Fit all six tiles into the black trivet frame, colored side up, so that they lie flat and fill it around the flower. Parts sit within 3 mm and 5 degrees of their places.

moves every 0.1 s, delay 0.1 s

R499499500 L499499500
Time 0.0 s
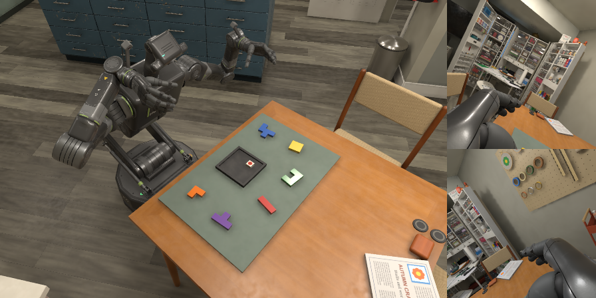C549 R457655453596528501507482402096t515488623i521606624m504606625r487607622l472604602e380680414 L537689552505527404405530504096t515512623i521394624m504394625r487393622l472396602e497756628

R498497501 L498497500
R497493501e505498500 L498492501e500495500
R496487502500500499500e506495501 L497486502499500499500e498490499
R496482502e505491502 L497481502e495485500
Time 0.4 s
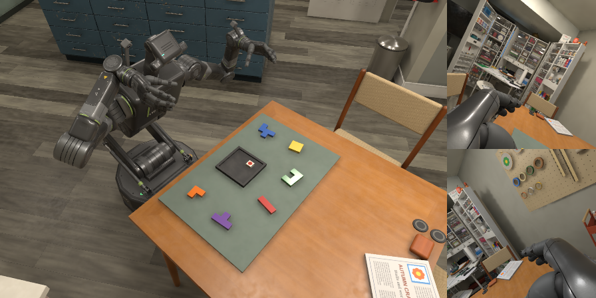C549 R457653454596528501507482402096t515488623i521606624m504606625r487607622l472604602e381680414 L537687552505527404405530504096t515512623i521394624m504394625r487393622l472396602e497755628

R496478502499500499500e502487503 L497479501e494480501
R497474501e501484504 L498474501e495474502
R498471501e501482505 L498470501e497470503
R499471500e501481506 L498470501e497470503
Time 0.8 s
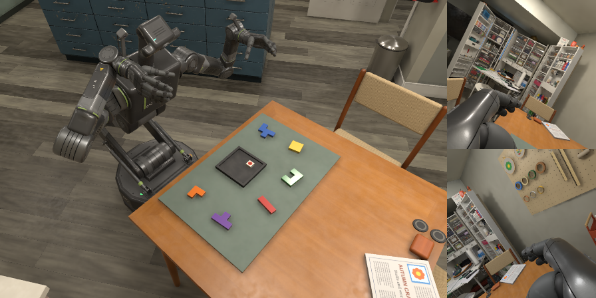C549 R456644455596526501506481402096t515488623i521606624m504606625r487607622l472604602e382675415 L536678553505526404405531504096t515512623i521394624m504394625r487393622l472396602e496747629

R499473500e499482505 L499473500e496472503
R499475500e497482505 L499475499500500499500e495474502
R498477500e496483505 L499476499e495476502
R498479500e496484505 L499478500e494477501
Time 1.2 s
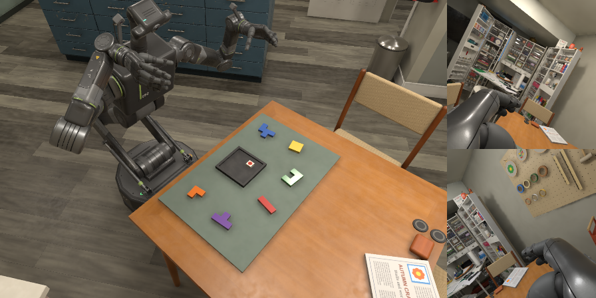C549 R456633455596527501507481402096t515488623i521606624m504606625r487607622l472604602e382667418 L536667553505526404405532504096t515512623i521394624m504394625r487393622l472396602e494735630

R499478500e497484505 L499477501e495476502
R499478500e497484505 L499477500e495477502
R499477499e498484505 L499477500e496476501
R499477499e497483505 L499477499e496476501
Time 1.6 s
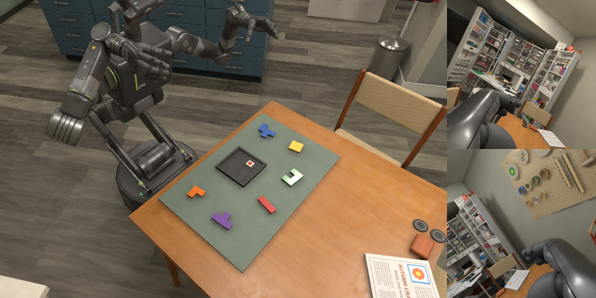C549 R456625455596527501507481402096t515488623i521606624m504606625r487607622l472604602e380661420 L536658553505526404405532504096t515512623i521394624m504394625r487393622l472396602e492726630

R499478499e497484505 L499478499e496477501
R499478499e498484505 L499478500e497476501
R500478499e499484505 L499478500e497477501
R500479499e499485505 L500478499e497477501
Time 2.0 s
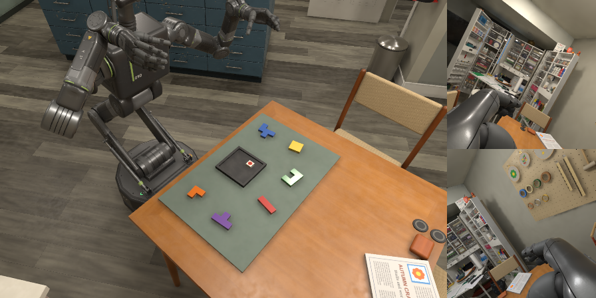C549 R456616455596527501507481402096t515488623i521606624m504606625r487607622l472604602e379654422 L536650553505526404405532504096t515512623i521394624m504394625r487393622l472396602e491717631

R500479499e500484505 L500478499e497476501
R499479499e500484505 L499478499500500501500e497477501
R500479499e500484504 L499479499e498477500
R500480499e500485504 L500480499e497479500
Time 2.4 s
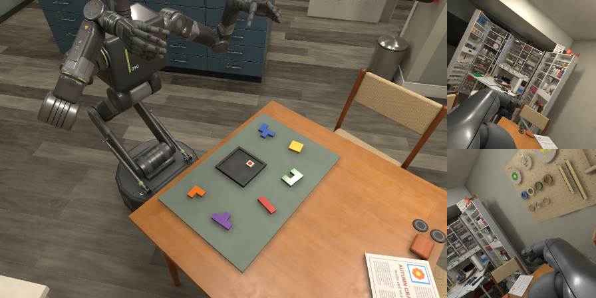C549 R456608455596527501506481402096t515488623i521606624m504606625r487607622l472604602e379648423 L536641553505526404405531504096t515512623i521394624m504394625r487393622l472396602e490707631

R500479498e502485504 L500478499e498477500
R500479498e502486504 L500479499e498478500
R500479498e504486504 L499478499501500500500e499478500
R500480499501500501500e505486504 L500479499e499478500
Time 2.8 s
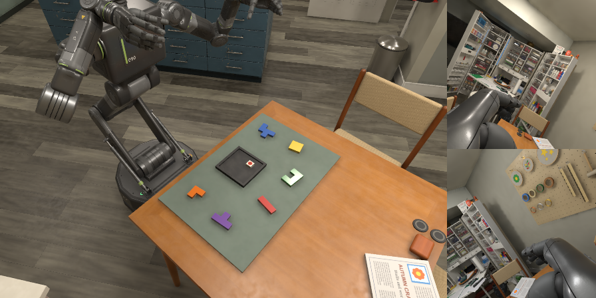C549 R457600454596527501506481402096t515488623i521606624m504606625r487607622l472604602e379643425 L537633553505526404405531504096t515512623i521394624m504394625r487393622l472396602e489699631

R500480499e505486504 L500479499e498478500
R500480498e506487504 L500480499e497479499
R500482498e506490504 L500482499e496481498
R500486499e507493504 L500485498e495484498
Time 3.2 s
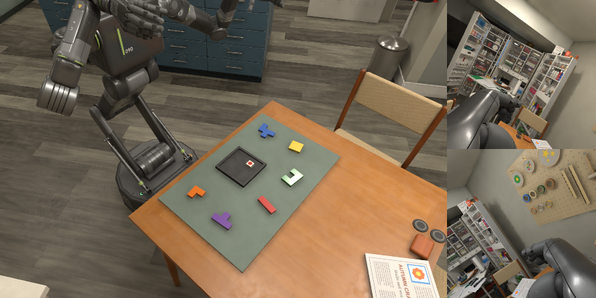C549 R457592454596528501507482402096t515488623i521606624m504606625r487607622l472604602e381637427 L537625553505527404405531504096t515512623i521394624m504394625r487393622l472396602e488690631

R500491499e509499504 L500490498e496489499
Re509504503 Le499495499
hold
hold
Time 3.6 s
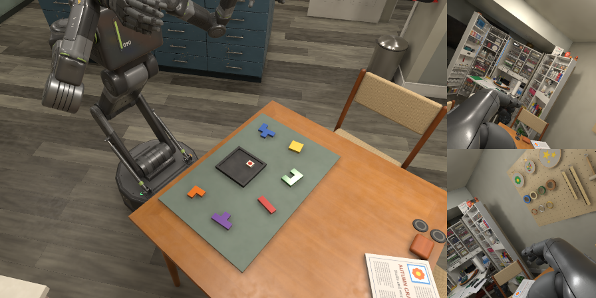C549 R457589454596528502507482402096t515488623i521606624m504606625r487607622l472604602e384636428 L537623552504527404405531504096t515512623i521394624m504394625r487393622l472396602e487686631

hold
hold
hold
B501500498
R499499499 B506499490
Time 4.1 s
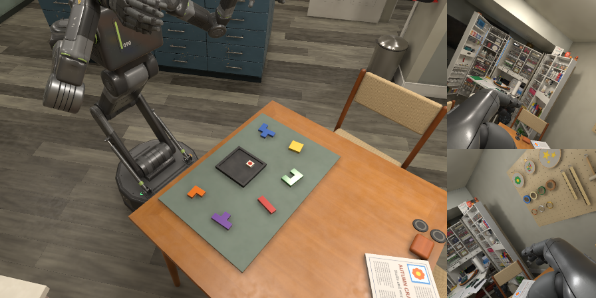C549 R457589454596528501507482402096t515488623i521606624m504606625r487607622l472604602e385637428 L537623552505527404405531504096t515512623i521394624m504394625r487393622l472396602e487686631

B512498477
B519496464
B525494452
B531493442
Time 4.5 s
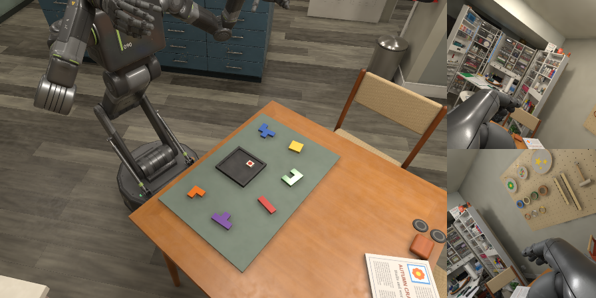C549 R452589445596527494499481402096t515488623i521606624m504606625r487607622l472604602e380637425 L540622537497527404406531512096t515512623i521394624m504394625r487393622l472396602e495686621

B534492435
B538491428
B540490424
B540490424
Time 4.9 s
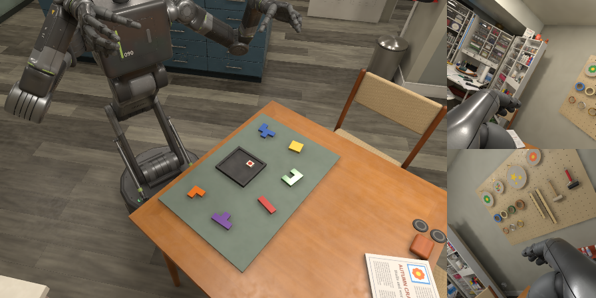C549 R439589422593527475479482404096t515488623i521606624m504606625r487607622l472604602e364637418 L543622494478527406410531530096t515512623i521394624m504394625r487393622l472396602e514686588

B540490423
B538491427
B535492433
B532493439
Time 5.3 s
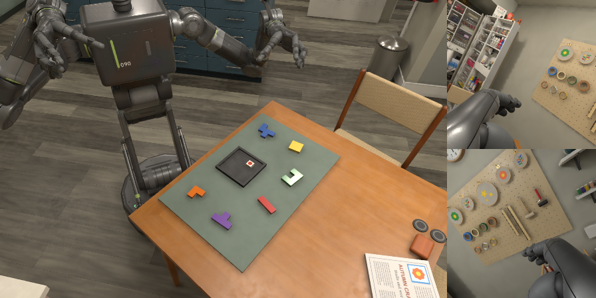C549 R418589400585528455458482411096t515488623i521606624m504606625r487607622l472604602e344637414 L536623447457527414419531550096t515512623i521394624m504394625r487393622l472396602e529686546

B527494448
B522495458
B515497471
B508498484
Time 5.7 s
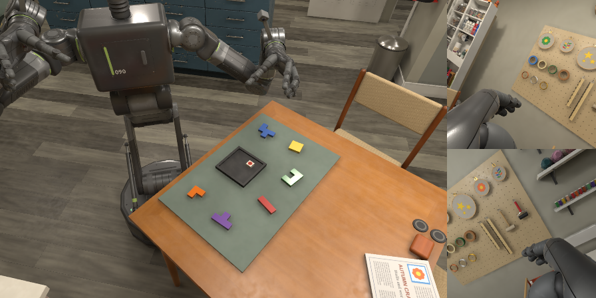C549 R402589389577528443446482418096t515488623i521606624m504606625r487607622l472604602e330637414 L526623419445527421427530561096t515512623i521394624m504394625r487393622l472396602e534686515

hold
hold
hold
hold
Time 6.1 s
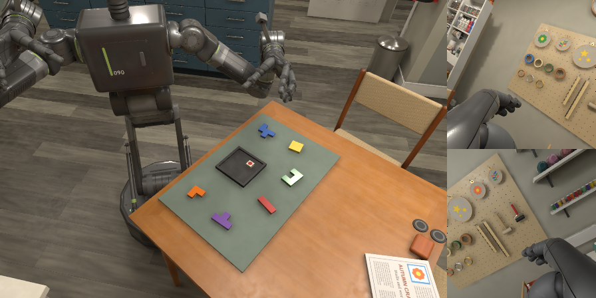C549 R400589390576527441444481419096t515488623i521606624m504606625r487607622l472604602e328636414 L524622417444527422428531562096t515512623i521394624m504394625r487393622l472396602e534686509

hold
hold
hold
hold
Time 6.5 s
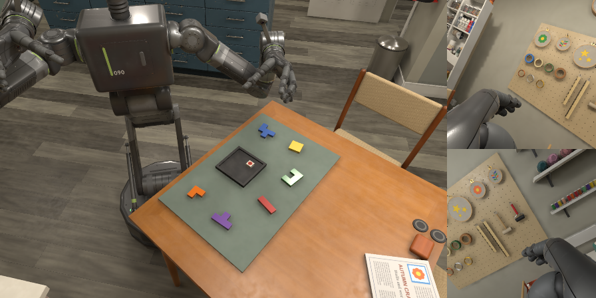C549 R400589389576528441444482419096t515488623i521606624m504606625r487607622l472604602e328637414 L524623416444527422428531562096t515512623i521394624m504394625r487393622l472396602e534686509

hold
Li499500500m500505500r500501500
Li497500500m500529496r500518501l500505503
Li495500500m501554477r501547490l503533506
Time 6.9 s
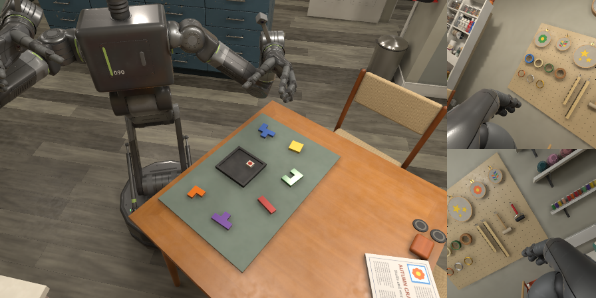C549 R400589389576528441444482419096t515488623i521606624m504606625r487607622l472604602e328637414 L524622416444527422428531562096t515512623i521394624m504397625r487394622l472396602e534686509

Li495500500m502554460r502563461l507560489
Lm502533455r502546449l507559460
Lm501511470r501520456l502532454
Ll501506468
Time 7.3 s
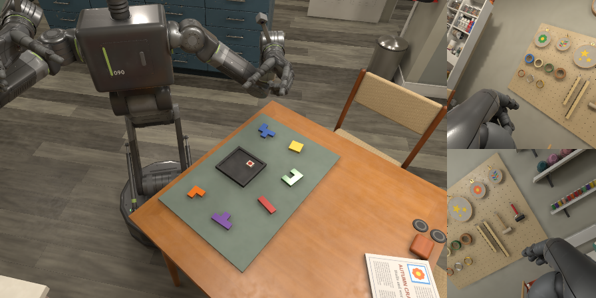C549 R400589389576528441444482419096t515488623i521606624m504606625r487607622l472604602e328637414 L524622416444527422428531562072t515512623i515395624m506456582r489459580l478461581e534686509

Lr501500493l500499489
Ll501500498
L500504499501500500500t500495501i500505501m500500499r500500499l501500498
L501513499502500499500r500500499
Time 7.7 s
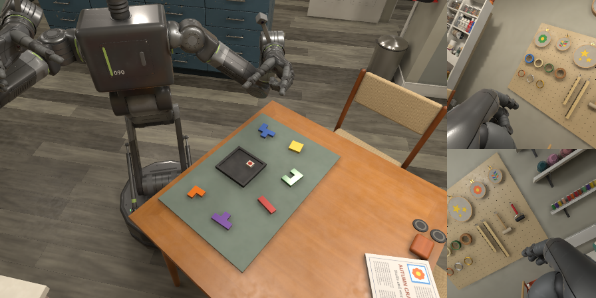C549 R400589389576528441444482419096t515488623i521606624m504606625r487607622l472604602e328637414 L524622416444527422428531562072t515512623i515395624m506456575r490460567l478462562e534686509

L503525498504501498500t500496501
L504535497507501498500
L505544496509501497500
L505551495510501496500
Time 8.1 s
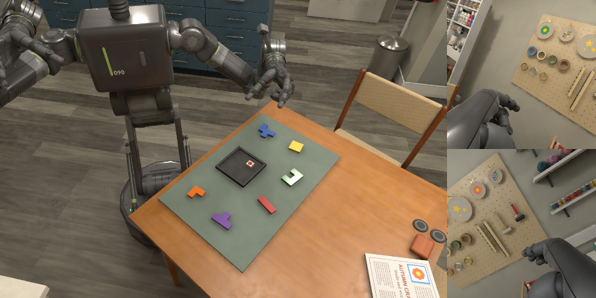C549 R400589389576528441444482419096t515488623i521606624m504606625r487607622l472604602e328637414 L526634416444534424429528565065t515508624i515400625m506456574r490460566l479461560e531689512

L506555495510502496500
L506556495511502496500
L507555495511502496500
L506555495510501495500
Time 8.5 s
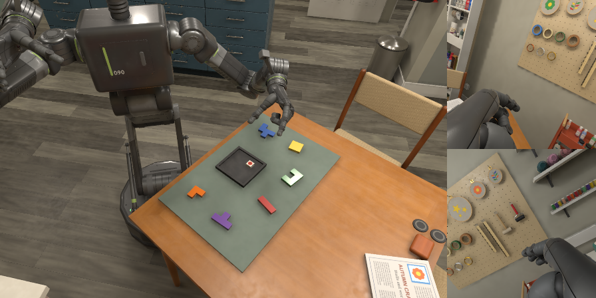C549 R400589389576528441444482419096t515488623i521606624m504606625r487607622l472604602e328637414 L529656414444547432432522570064t515507624i515400625m506456574r490460566l479461560e526694518

L506556495510501495500
L506557495510501495500
L507555495510501495500
L506556495511501495500
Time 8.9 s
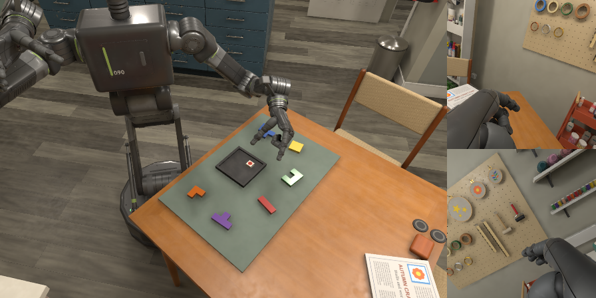C549 R400589389576528441444482419096t515488623i521606624m504606625r487607622l472604602e328637414 L532679412446559440435516574064t515507624i515400625m506456574r490460566l479461560e522697523

L506555495510501495500
L506557495510502495500
L506556495510502495500
L506555495510501494500
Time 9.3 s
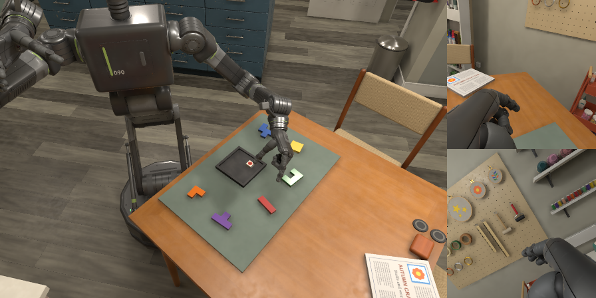C549 R400589389576528441444482419096t515488623i521606624m504606625r487607622l472604602e328637414 L534702411449570450438510578064t515507624i515400625m506456574r490460566l479461560e520698524

L505552495509501494500
L505548496509501495500
L504542496508501495500
L504536497507500496500
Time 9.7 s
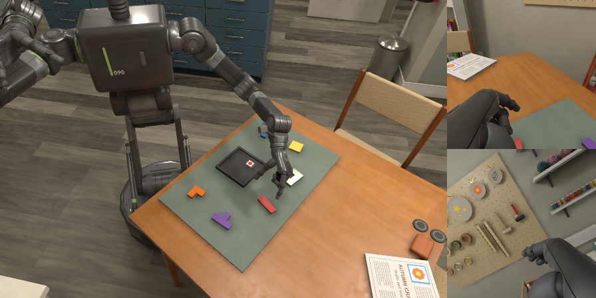C549 R400589389576528441444482419096t515488623i521606624m504606625r487607622l472604602e328637414 L537723409453579461440504580064t515507624i515400625m506456574r490460566l479461560e520699522

L503531497506500496500
L502525497505501497500
L501519498504501497500
L500514499
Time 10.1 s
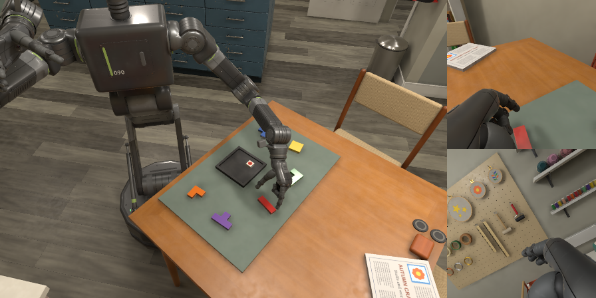C549 R400589389576528441444482419096t515488623i521606624m504606625r487607622l472604602e328637414 L538736408456584467441501581064t515507624i515400625m506456574r490460566l479461560e519700518

L500509500
hold
hold
hold
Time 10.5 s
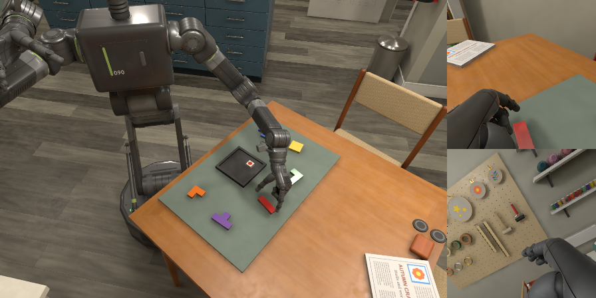C549 R400589389576528441444482419096t515488623i521606624m504606625r487607622l472604602e328637414 L539739408458585469441500581064t515507624i515400625m506456574r490460566l479461560e519701517

hold
hold
L499498500
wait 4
L499502500
L499504500
L499505500
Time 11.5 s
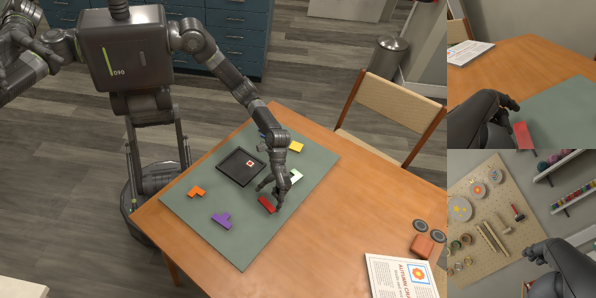C549 R400589389576528441444482419096t515488623i521606624m504606625r487607622l472604602e328637414 L539740408458585469441500581064t515507624i515400625m506456574r490460566l479461560e519701517

L499504500
L499504500
L500505500
L500505500
